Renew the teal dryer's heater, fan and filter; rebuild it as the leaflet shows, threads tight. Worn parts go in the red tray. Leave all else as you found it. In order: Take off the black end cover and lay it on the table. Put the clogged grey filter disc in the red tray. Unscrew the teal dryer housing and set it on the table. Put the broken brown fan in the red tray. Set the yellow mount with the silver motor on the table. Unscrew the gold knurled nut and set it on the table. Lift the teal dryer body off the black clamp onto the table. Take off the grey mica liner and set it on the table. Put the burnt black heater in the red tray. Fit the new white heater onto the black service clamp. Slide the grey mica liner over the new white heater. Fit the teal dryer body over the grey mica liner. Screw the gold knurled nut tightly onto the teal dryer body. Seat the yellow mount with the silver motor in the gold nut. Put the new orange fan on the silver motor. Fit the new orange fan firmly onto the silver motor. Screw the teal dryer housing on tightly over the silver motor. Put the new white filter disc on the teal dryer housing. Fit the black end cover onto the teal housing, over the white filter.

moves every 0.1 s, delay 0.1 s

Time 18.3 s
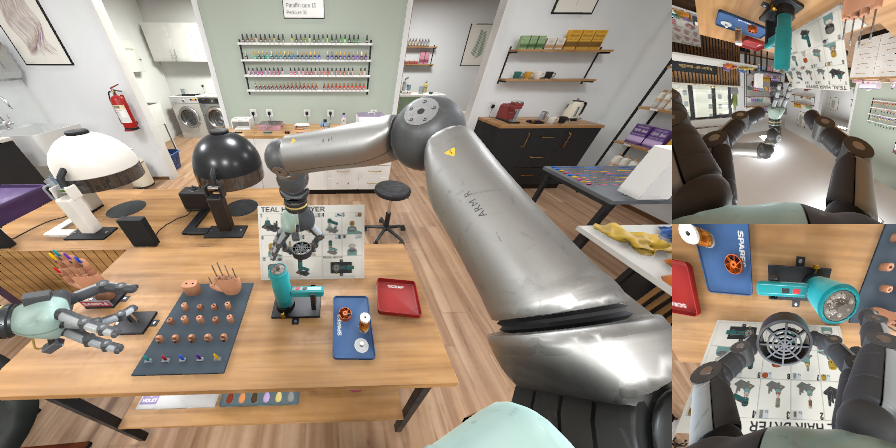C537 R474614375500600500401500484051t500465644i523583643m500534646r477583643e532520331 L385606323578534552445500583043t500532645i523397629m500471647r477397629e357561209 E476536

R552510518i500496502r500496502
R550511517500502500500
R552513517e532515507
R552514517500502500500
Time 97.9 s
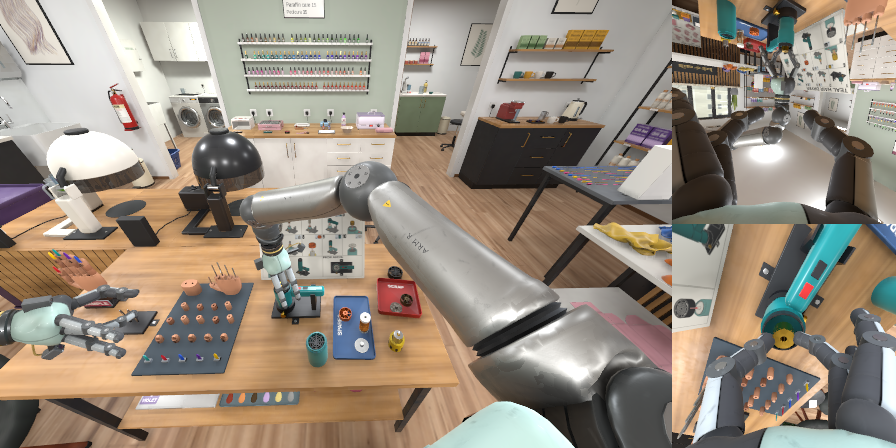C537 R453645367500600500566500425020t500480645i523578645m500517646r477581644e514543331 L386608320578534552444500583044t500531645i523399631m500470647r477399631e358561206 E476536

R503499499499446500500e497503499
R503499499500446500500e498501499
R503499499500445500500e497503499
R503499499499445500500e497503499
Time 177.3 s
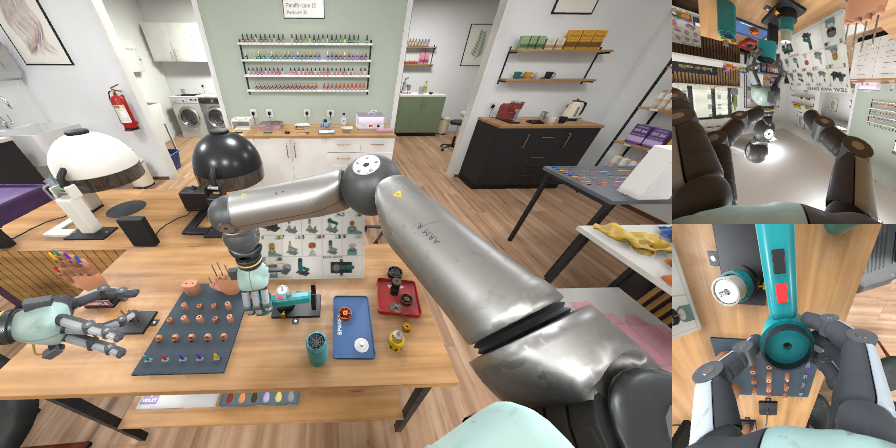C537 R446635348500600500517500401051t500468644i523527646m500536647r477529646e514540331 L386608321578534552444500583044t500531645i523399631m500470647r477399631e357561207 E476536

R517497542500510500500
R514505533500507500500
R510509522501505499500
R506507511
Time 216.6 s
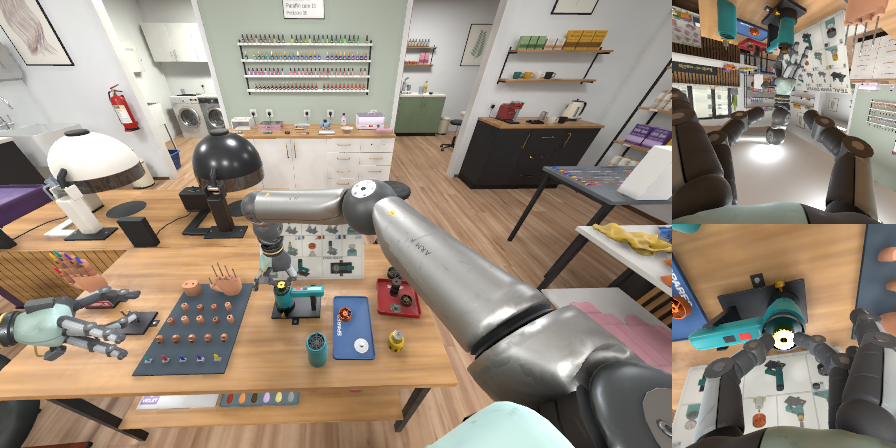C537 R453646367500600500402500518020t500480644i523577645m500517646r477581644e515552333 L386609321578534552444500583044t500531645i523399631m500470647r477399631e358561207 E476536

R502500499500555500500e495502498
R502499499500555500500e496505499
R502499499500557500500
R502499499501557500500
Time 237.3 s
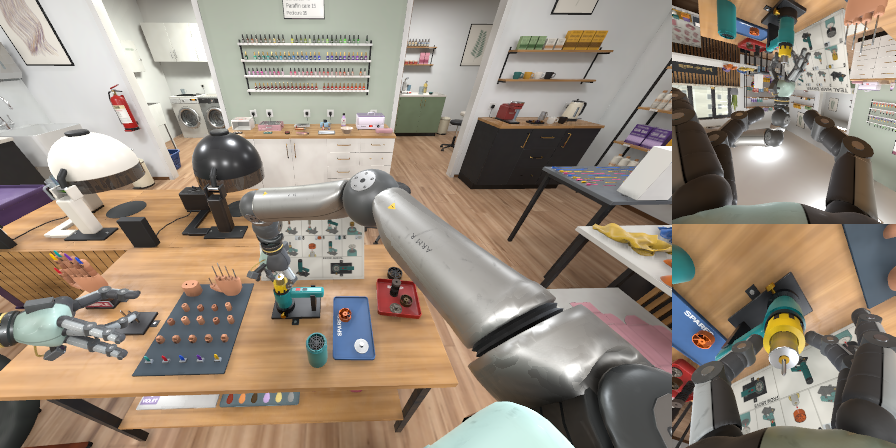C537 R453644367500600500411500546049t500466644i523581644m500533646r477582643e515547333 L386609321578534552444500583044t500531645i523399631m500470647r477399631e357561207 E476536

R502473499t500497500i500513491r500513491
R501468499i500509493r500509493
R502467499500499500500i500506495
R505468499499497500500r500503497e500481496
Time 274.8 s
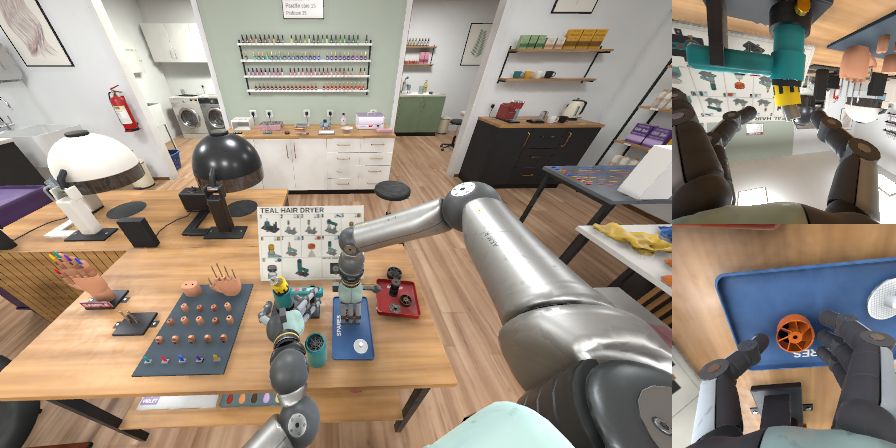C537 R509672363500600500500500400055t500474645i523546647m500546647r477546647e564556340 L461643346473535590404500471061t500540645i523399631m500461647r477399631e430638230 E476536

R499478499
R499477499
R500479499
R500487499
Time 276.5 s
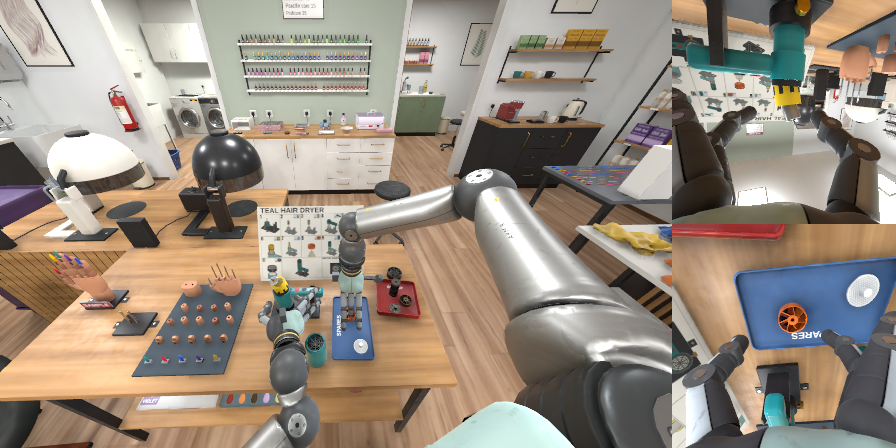C537 R509661363500600500500500400087t500448645i523600632m500552647r477602630e567550339 L461643346473535590404500471061t500540645i523399631m500461647r477399631e430638230 E476536

Rt500488500m500512500
Rt500486499i500502498m500512499
R499497498t500498501m500498499
R499490498t500518500m500491500
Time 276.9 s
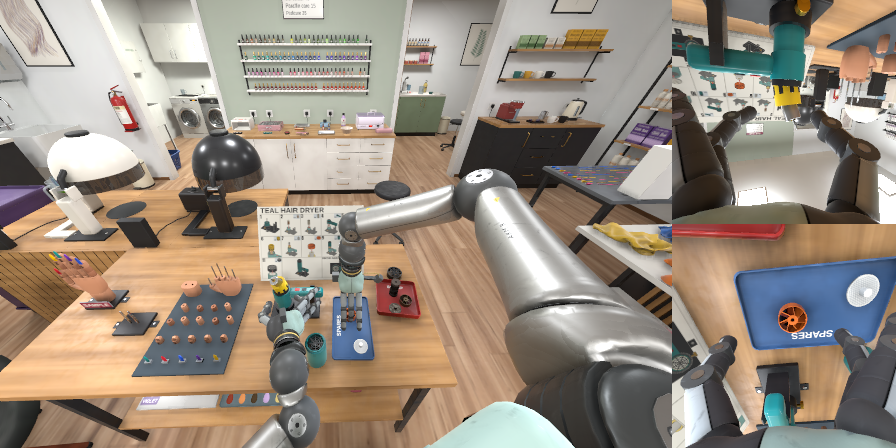C537 R509661363500600500500500400116t500434645i523603629m500567647r477602630e567550339 L461643346473535590404500471061t500540645i523399631m500461647r477399631e430638230 E476536

R500481499t500517500m500489500
R500472499t500511499m500490500
R498466499m500490500
R495458500500502500500t500501500m500489500
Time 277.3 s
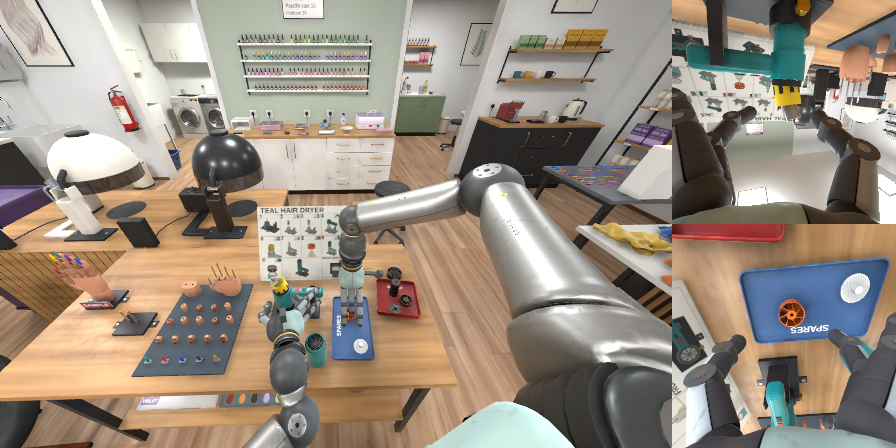C537 R509654363500600500500500400092t500447646i523603629m500557647r477602630e569546339 L461643346473535590404500471061t500540645i523399631m500461647r477399631e430638230 E476536

R490452500500504500500t500503500m500490500e498474496
R484450500500506500500t500506500m500496500
R477451500500508499500 L499499499
R470457501500511499500t500511499i500497502m500479497r500499500e472472498
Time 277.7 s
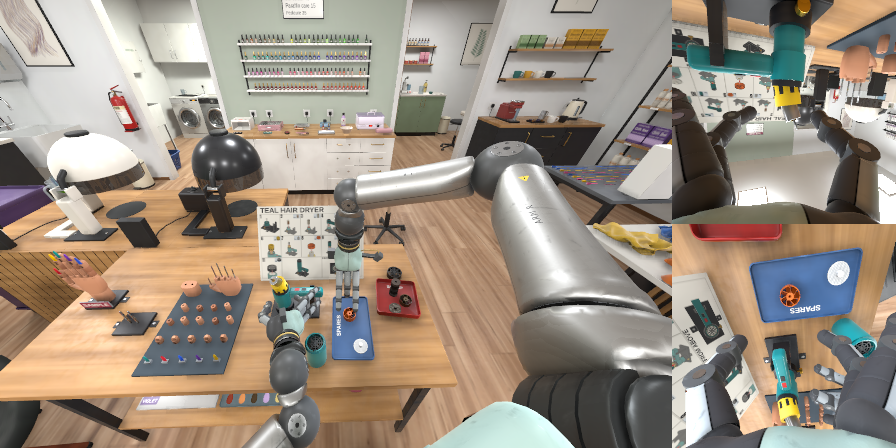C537 R505634363499600500495500400079t500449646i523603629m500545647r477602630e569536337 L461642346473535590404500471061t500540645i523399631m500461647r477399631e430638230 E476536

R464462501500513500500t500498500i500500499m500498500r500501499e465472497
R458467502500515500500t500499499i500501499m500501500e459476496
R454474501500517500500t500501500e453483496
R451481502500519500500i500501500r500504497e449489495
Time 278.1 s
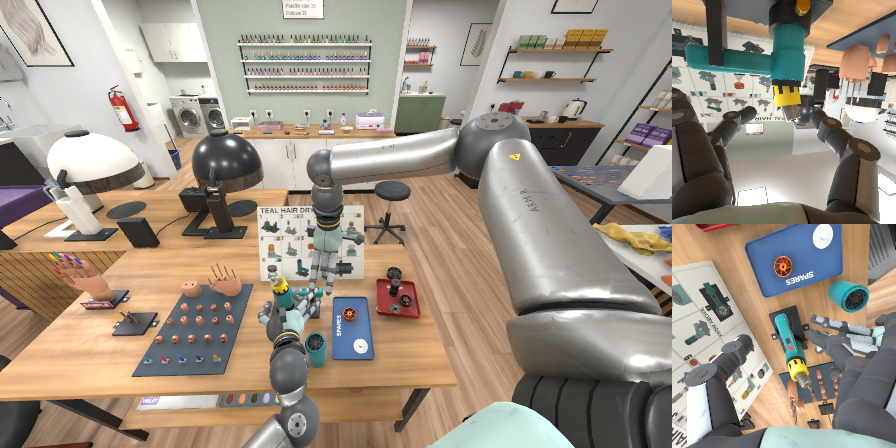C537 R490618364500600500476500403069t500453645i523602629m500539647r477600632e556525336 L461643346473535590404500471061t500540645i523399631m500461647r477399631e430638230 E476536

R450488502500519500500e446494493
R448495502501519500500r500502498e444502492
R448503502501519500500e444512492
R454513501501518500500e448520492
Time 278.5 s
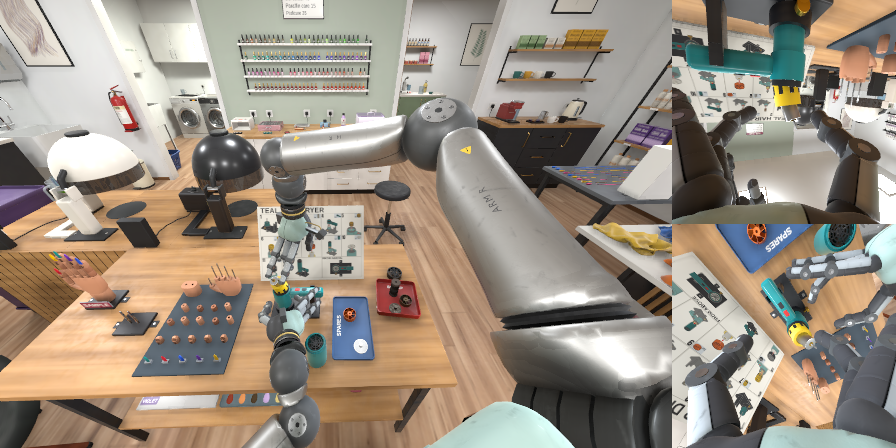C537 R468612365500600500449500414070t500455645i523603629m500542647r477603629e533522332 L461643346473535590404500471061t500540645i523399631m500461647r477399631e430638230 E476536

R461519501501515500500
R474523500500510500500
R487522500500505501500
R496513499501502501500
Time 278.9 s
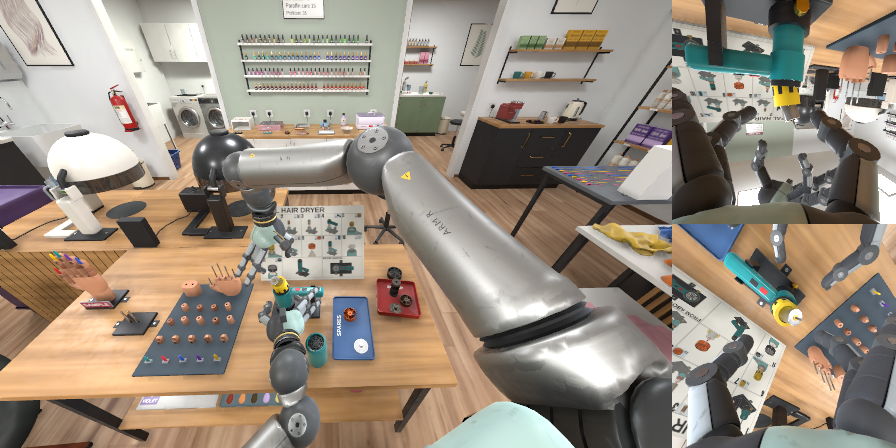C537 R452620366501600499432500427070t500455645i523603629m500542647r477603629e515530329 L461643346473535590404500471061t500540645i523399631m500461647r477399631e431638230 E476536

R500503499
hold
hold
R499502497503498498500t500502500m500498500
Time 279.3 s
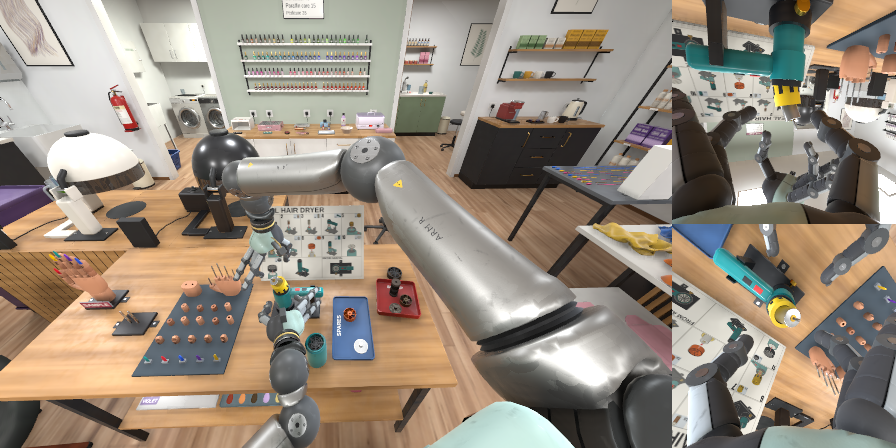C537 R450623366500600500430500428070t500455645i523603629m500542647r477603629e513533329 L461643346473535590404500471061t500540645i523399631m500461647r477399631e430638230 E476536

R498506495505496495500t500500499m500499500
R498507494507495494500t500512498i500499501m500481497r500497502
R498507494507494494500t500501500i500500499m500499500r500499500
R499507494507494494500t500502500m500498500
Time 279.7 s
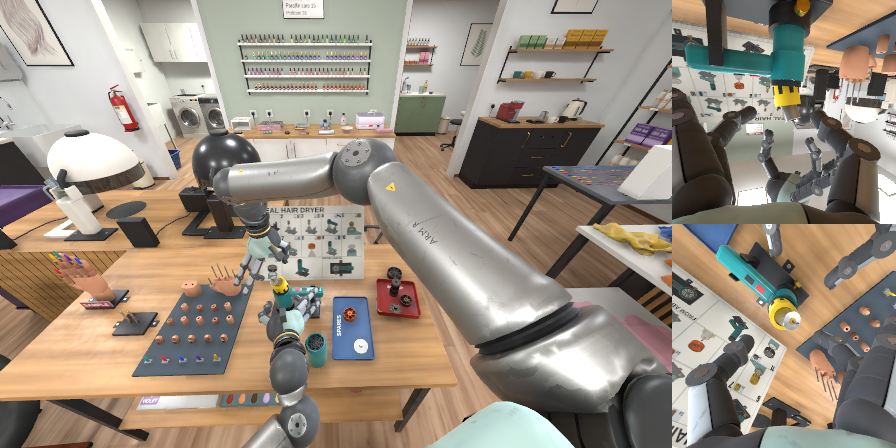C537 R450625365506600507434509425063t500458645i523602629m500538646r477602629e510533327 L461643346473535590404500471061t500540645i523399631m500461647r477399631e430638230 E476536

R498507494507495494500m500506501r500502499
R499508496506496495500i500502498r500501500
R500509497504497497500i500502498
R502509499r500499501
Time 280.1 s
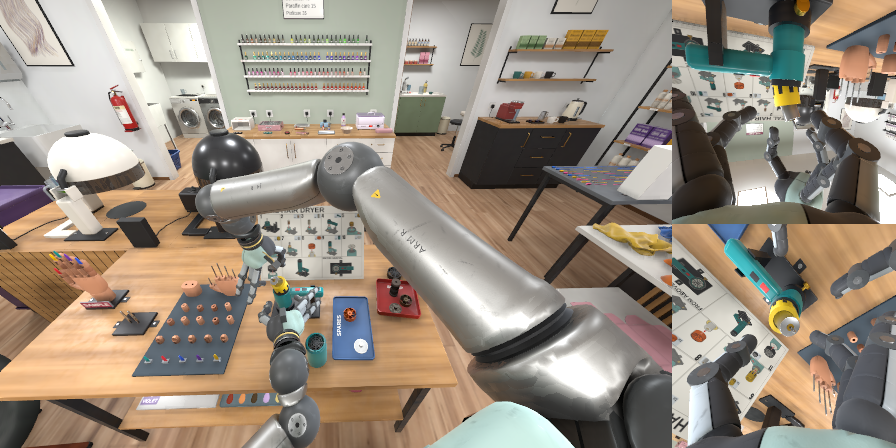C537 R449629363513598517441521422060t500460645i523599632m500537646r477603629e504534324 L461643346473535590404500471061t500540645i523399631m500461647r477399631e430638230 E476536

R503510500501499499500
R503511501i500502498
R502510500
R502509501i500505495
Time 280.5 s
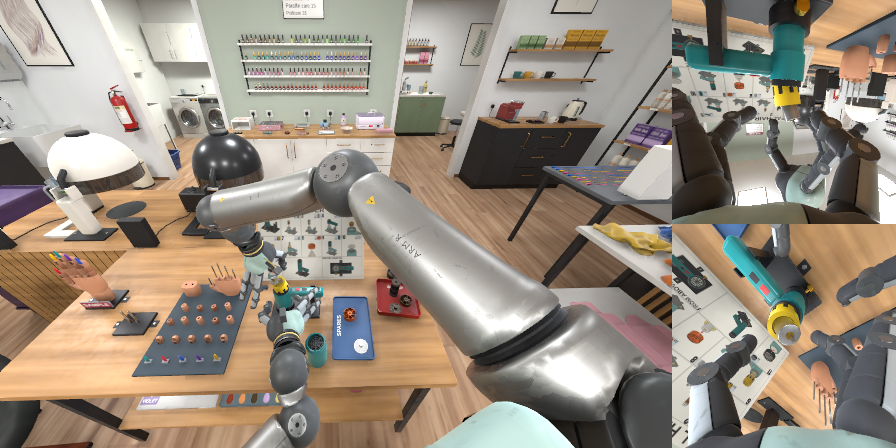C537 R449634364515597519443524421061t500460645i523598634m500538646r477602630e503536324 L461643346473535590404500471061t500540645i523399631m500461647r477399631e430638230 E476536

R503510501
R503510501i500506495
R502510501
R502509501i500503497
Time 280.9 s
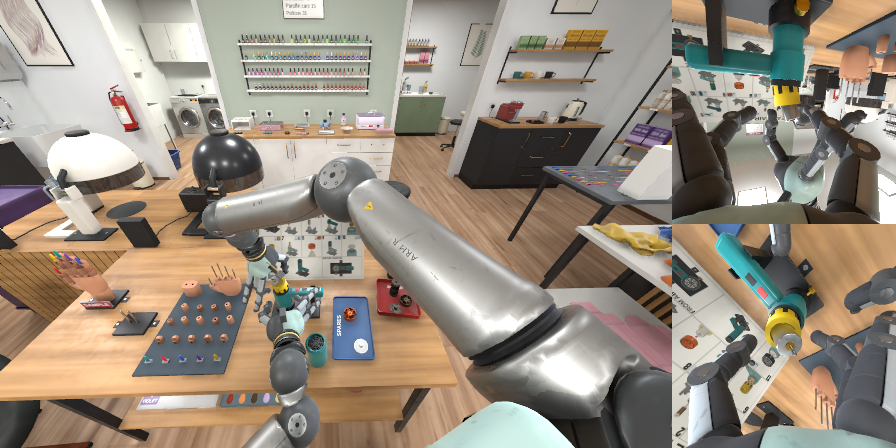C537 R450638364515597519443524421061t500460645i523598633m500538646r477602630e503539325 L461643346473535590404500471061t500540645i523399631m500461647r477399631e430638230 E476536

R502508501i500502498
R502505500
hold
hold
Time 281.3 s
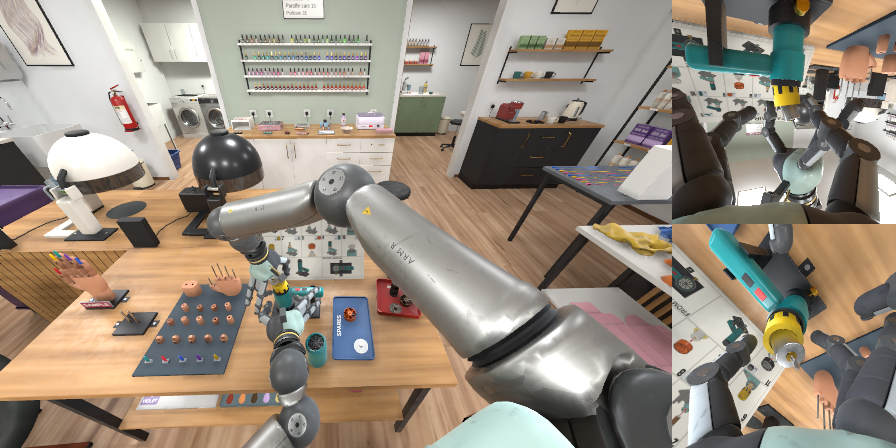C537 R451642365514597519443524421061t500460645i523602630m500538646r477602630e503542325 L461643346473535590404500471061t500540645i523399631m500461647r477399631e430638230 E476536

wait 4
R502499499
hold
R501499499
hold
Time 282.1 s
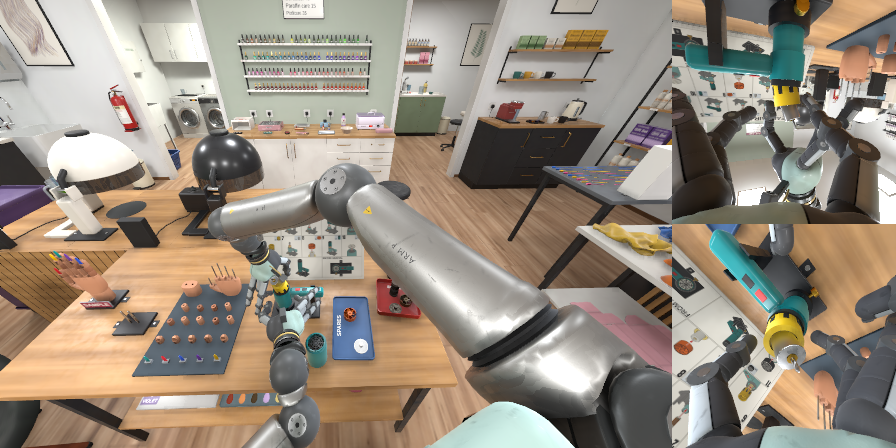C537 R451642365514597519443524422061t500460645i523602629m500538646r477602630e503542325 L461643346473535590404500471061t500540645i523399631m500461647r477399631e430638230 E476536

Rt500502500m500498500
Rt500505500m500495500
Rt500509500m500491500
Rt500511500m500489500
Rt500503500m500496500
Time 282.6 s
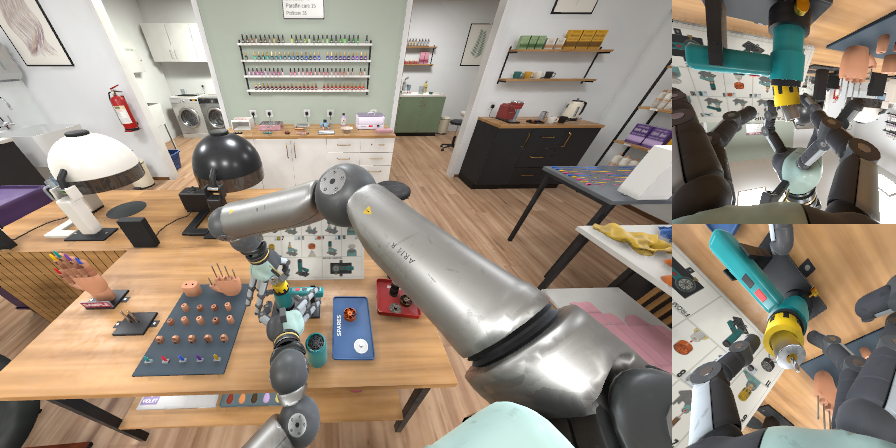C537 R451642365514597519443524421050t500465645i523602629m500532647r477602630e503542325 L461643346473535590404500471061t500540645i523399631m500461647r477399631e430638230 E476536

Rt500511498i500497503m500483496r500498502
Rt500520494i500494505m500470489r500495504
Rt500527491m500462483r500493506
Ri500494505r500494505
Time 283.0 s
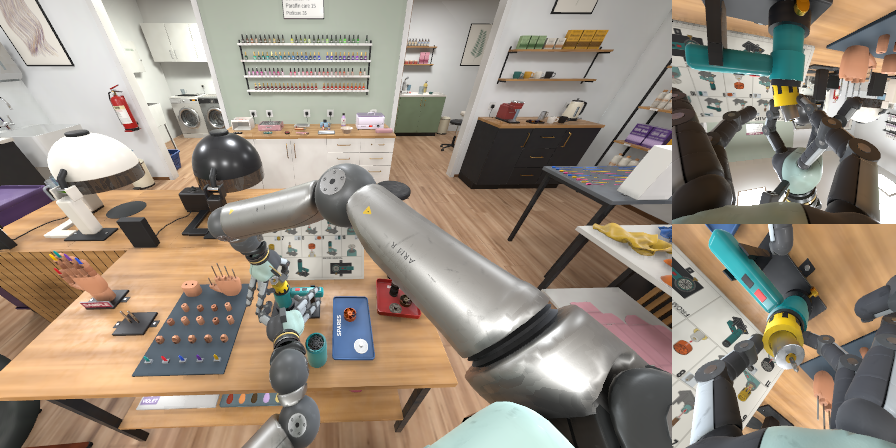C537 R451642365514597519443524421039t500470644i523599633m500526646r477599632e503542325 L461643346473535590404500471061t500540645i523399631m500461647r477399631e430638230 E476536

R501498500499501501500t500527490i500494505m500462482r500494505
R501497500498501502500i500493505r500493505
R502496500496500504500
R502496501495500504500t500526491
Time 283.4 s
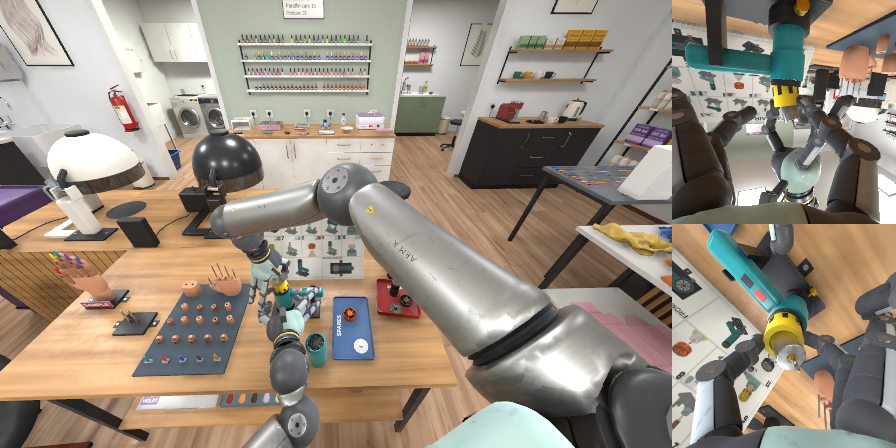C537 R451642365513598517442521421038t500471644i523591639m500527646r477591638e504542326 L461643346473535590404500471061t500540645i523399631m500461647r477399631e431638230 E476536

R503496502494500505500i500496503r500497502
R502497501494500505500i500495503r500496502
R502497501494500505500
R502497501494500505500i500499500
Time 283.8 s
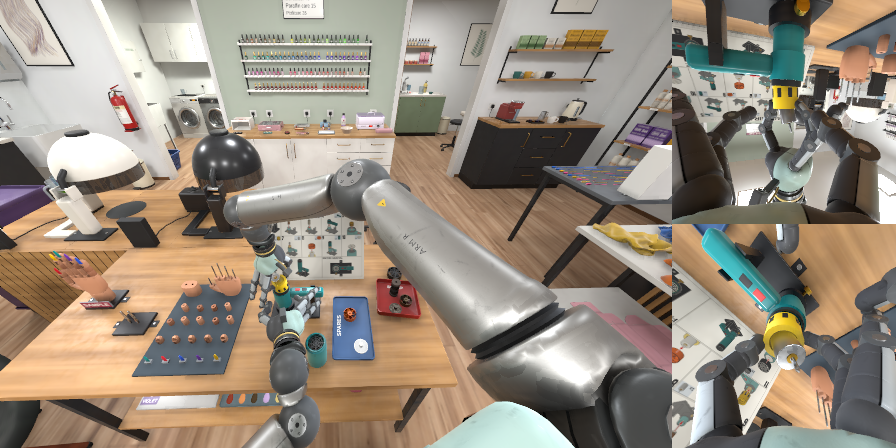C537 R451641366506600508441510420038t500471644i523586642m500527646r477587641e509541329 L461643346473535590404500471061t500540645i523399631m500461647r477399631e430638230 E476536

R502497501495500504500i500499500r500496502
R502498500496500503500i500498501r500495502
Ri500496502r500495502
R501498499499500501500i500496502r500496502
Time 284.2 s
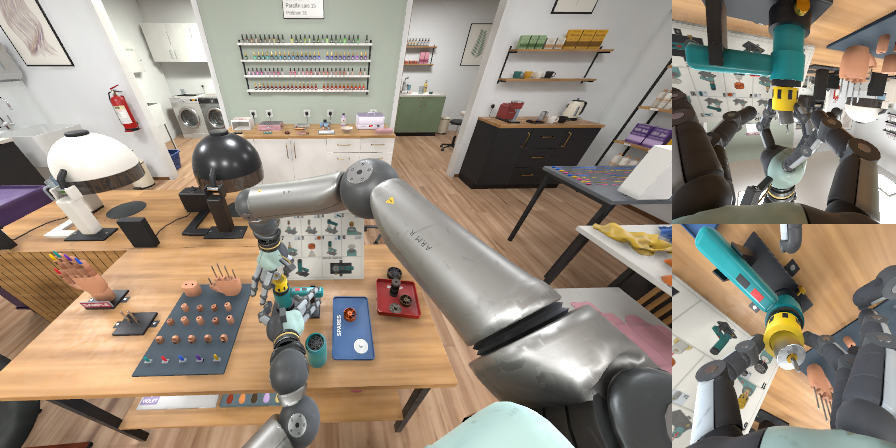C537 R452640367500600501441501420038t500471644i523584643m500527646r477582643e513542331 L461643346473535590404500471061t500540645i523399631m500461647r477399631e430638230 E476536

Rr500497502
hold
Ri500498501
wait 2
R500500499
hold
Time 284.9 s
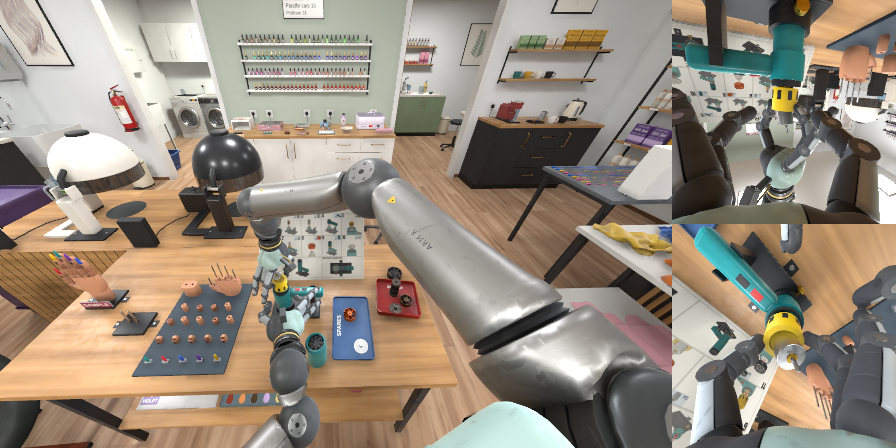C537 R452640367500600501441500419038t500471644i523580645m500527646r477578645e514542331 L461643346473535590404500471061t500540645i523399631m500461647r477399631e430638230 E476536

R500501498
R500502498
R501503498
R501504499
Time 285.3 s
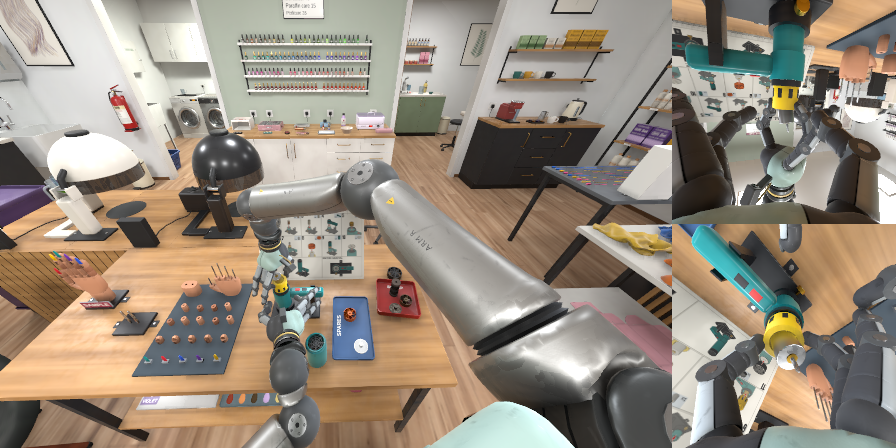C537 R452641367500600501441500419038t500471644i523579645m500527646r477578646e513543331 L461643346473535590404500471061t500540645i523399631m500461647r477399631e430638230 E476536

R500506499
R500506500
R499506500
R499506501 Lt500501500
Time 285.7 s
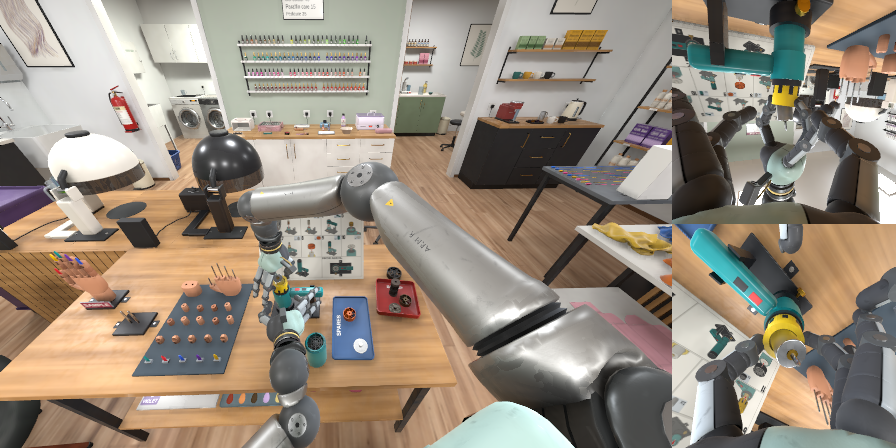C537 R452642367500600501441500420038t500471644i523580645m500527646r477578646e513544332 L461643347473535590404500471061t500540645i523399631m500461647r477399631e430638231 E476536

hold
hold
R498504501500500500500
hold
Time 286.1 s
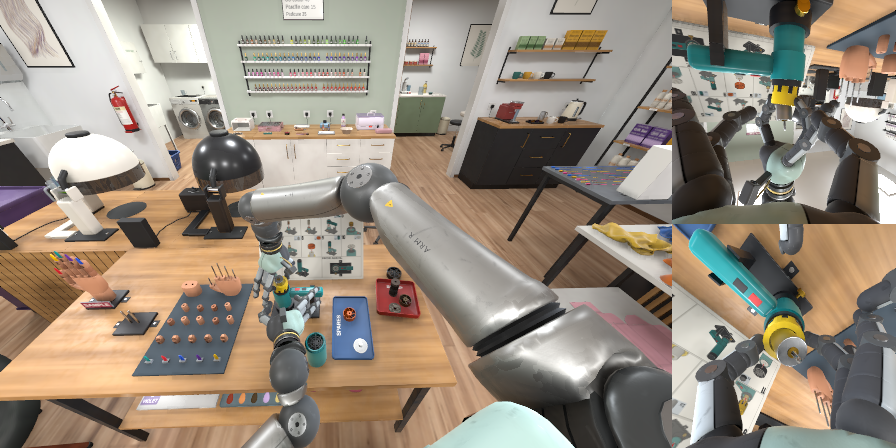C537 R452643367500600500440500420038t500472644i523580644m500527646r477578646e513544332 L461643347473535590404500471061t500540645i523399631m500461647r477399631e430638231 E476536

hold
R499503500t500529488m500456477r500501499 Lt500502501
R500501499t500534485i500498500m500451472
R500500499m500450471r500500499
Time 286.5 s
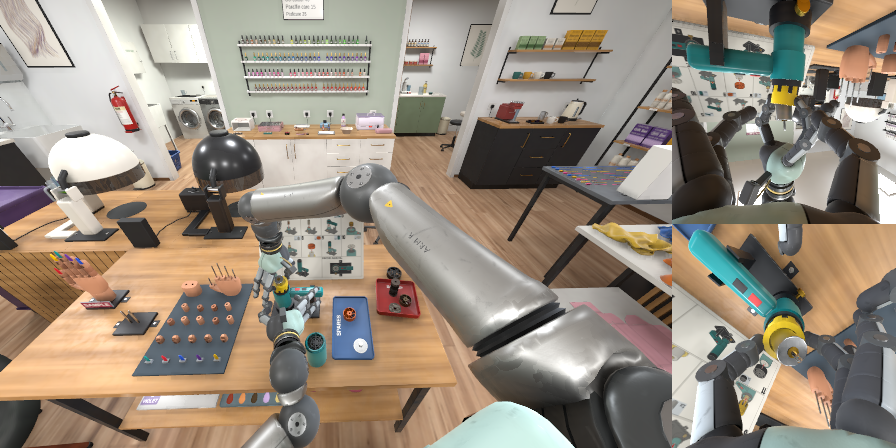C537 R452643367500600500440500420038t500472644i523580645m500527646r477578645e513544332 L461643347473535590404500471061t500540645i523399631m500461647r477399631e430638231 E476536

R500499499500500500500t500534485r500499500 Lt500503500
R500499499499500499500
R500499500498500498500
R499498500497500497500
